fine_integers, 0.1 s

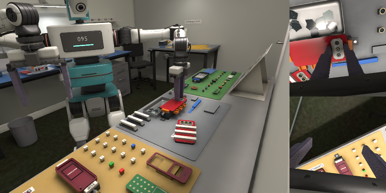R 521 -131 190, 0 0 -100, 0 100 0, 128. L 418 421 56, 0 0 -100, -58 81 0, 31. Camera 1133 40 417, -88 25 -40, 29 96 -5
52131,-13070,19039,5,31413,2,12800,41847,42082,5551,-9567,29920,63,3117

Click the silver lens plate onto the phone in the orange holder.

52133,-13063,19040,-3,31413,3,12800,41847,42081,5751,-9573,29917,59,3117
